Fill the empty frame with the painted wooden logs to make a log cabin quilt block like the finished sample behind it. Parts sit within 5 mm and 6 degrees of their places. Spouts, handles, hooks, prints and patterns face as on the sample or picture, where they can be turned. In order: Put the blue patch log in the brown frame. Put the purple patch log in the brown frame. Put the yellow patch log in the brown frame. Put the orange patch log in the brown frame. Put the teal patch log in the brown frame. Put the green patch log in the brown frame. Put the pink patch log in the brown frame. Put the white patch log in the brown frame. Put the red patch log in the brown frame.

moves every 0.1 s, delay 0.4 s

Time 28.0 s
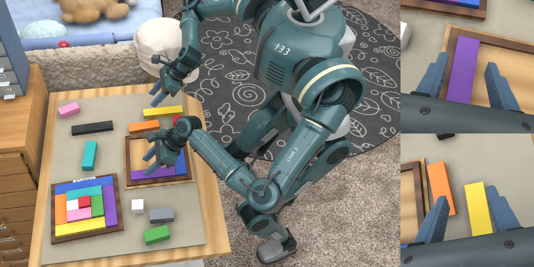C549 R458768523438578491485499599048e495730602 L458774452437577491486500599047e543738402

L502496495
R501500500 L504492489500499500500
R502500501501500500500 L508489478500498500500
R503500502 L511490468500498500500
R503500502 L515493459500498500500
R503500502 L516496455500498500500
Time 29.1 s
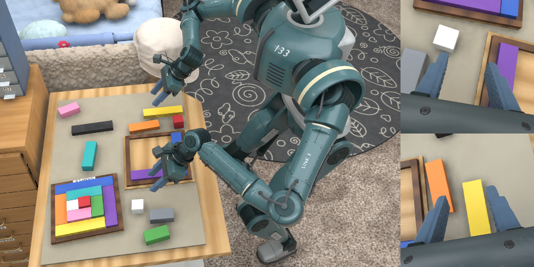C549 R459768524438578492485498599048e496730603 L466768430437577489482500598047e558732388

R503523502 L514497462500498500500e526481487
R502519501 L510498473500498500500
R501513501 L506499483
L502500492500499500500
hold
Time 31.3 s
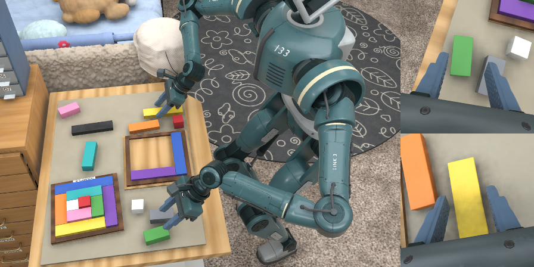C549 R461784525438578492486498599048e493725603 L476766402438577485476500597047e577721378

R500500500500500500460
R500500500500500500465
hold
hold
R500494500
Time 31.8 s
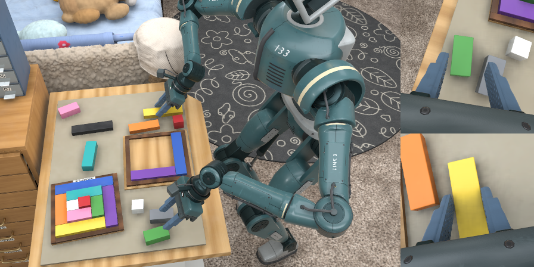C549 R461784525438578493486498599034e493725603 L476766402438577485476500597047e577721378

R500486499500499500500
R499475496500495500500
R498469491500491500500
R496474484500486500500
R494485479500482500500
R493494475500481500500
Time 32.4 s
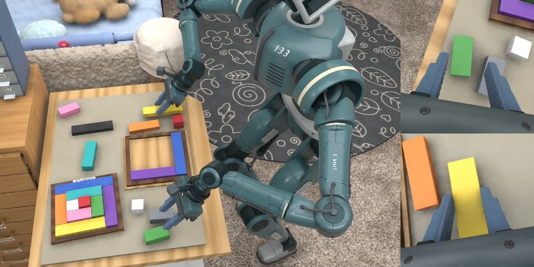C549 R461779524438578491483498599034e492723604 L476766402438577485476500597047e577721378

R492498473500480500500
R493500472500480499500
R493500473500480499500e492493492
R494500473499480500500e492493491
R493499473499480500500e492494490
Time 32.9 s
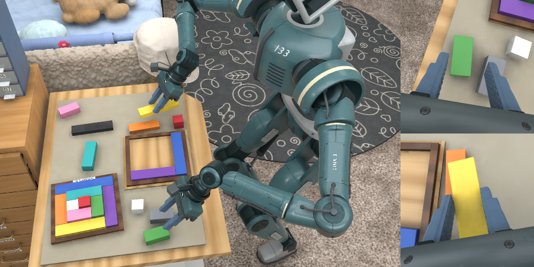C549 R457772513444579473454498589034e490719603 L476766402438577485476500597047e577721378

R493500473499481500500e491494488
R493500473500481500500e490494486
R494500474500480500500
R494500474500480500500
R494500474499480500500
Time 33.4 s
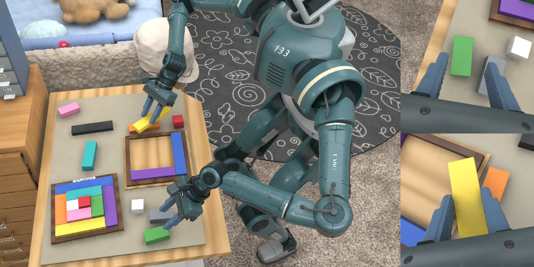C549 R454772499458579455426499567034e485716597 L476766402438577485476500597047e577721378

R494499474500481500500
R494500474500480500500
R494500474500480500500
R493502475499480500500
R494503476500480501500
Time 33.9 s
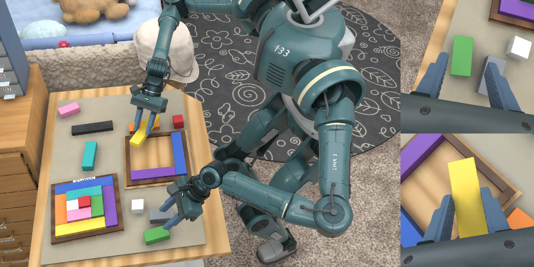C549 R450772485477579444407500537034e480713588 L476766402438577485476500597047e577721378

R496509479500480501500
R497513483500481500500
R499513490500485500500
R500509495500490500500
R500505498500495501500
